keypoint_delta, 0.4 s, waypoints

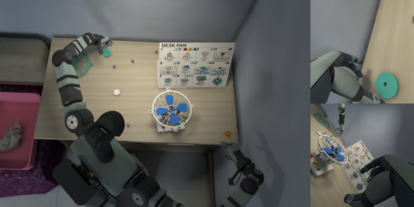R 383 1269 279, -16 92 35, -37 -39 85, 35, tips 12 7 104, 13 72 105, 6 37 62, -9 34 55. L -226 1516 966, 0 100 0, -62 0 -78, 67, tips 12 8 104, 18 -88 105, 4 -55 98, -8 -34 55. Base. Camera 1580, 5 93 37, 100 -5 0

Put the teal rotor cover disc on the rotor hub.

R500500500502502497498498504t500500500m500500500r500500500 L500500500491500489508500511t500502499i502499500m501466507r500500500 B500500500
